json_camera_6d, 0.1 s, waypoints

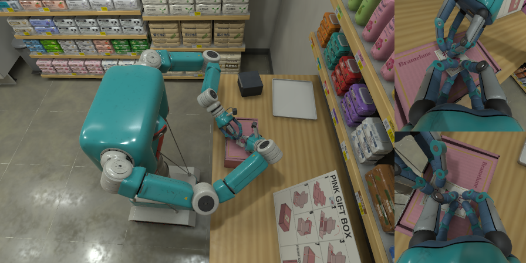R 232 40 1072, -14 -15 98, 85 49 20, 14, tips 0 -14 123, 14 0 123, 0 14 123, -14 0 123. L 177 21 1072, 62 77 14, -7 24 -97, 16, tips 0 13 124, 14 0 123, 0 -16 124, -7 0 124. Base. Camera 1891, -5 -54 -84
{"right": {"position": [0.232, 0.040, 1.072], "rotation": [0.512, -0.857, -0.061, 0.847, 0.493, 0.198], "gripper": 0.014, "thumb": [0.000, -0.014, 0.123], "index": [0.014, 0.000, 0.123], "middle": [0.000, 0.014, 0.123], "ring": [-0.014, 0.000, 0.123]}, "left": {"position": [0.177, 0.021, 1.072], "rotation": [0.782, -0.589, -0.204, -0.073, 0.238, -0.968], "gripper": 0.016, "thumb": [0.000, 0.013, 0.124], "index": [0.014, 0.000, 0.123], "middle": [0.000, -0.016, 0.124], "ring": [-0.007, 0.000, 0.124]}, "base": [0.000, 0.000, 0.000]}

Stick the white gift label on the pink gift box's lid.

{"right": {"position": [0.232, 0.045, 1.079], "rotation": [0.518, -0.854, -0.053, 0.843, 0.499, 0.202], "gripper": 0.030, "thumb": [0.000, -0.013, 0.122], "index": [0.014, 0.000, 0.124], "middle": [0.000, 0.029, 0.128], "ring": [-0.016, 0.000, 0.124]}, "left": {"position": [0.178, 0.022, 1.073], "rotation": [0.783, -0.588, -0.204, -0.073, 0.238, -0.969], "gripper": 0.019, "thumb": [0.000, 0.016, 0.124], "index": [0.015, 0.000, 0.123], "middle": [0.000, -0.018, 0.124], "ring": [-0.005, 0.000, 0.124]}, "base": [0.000, 0.000, -0.001]}
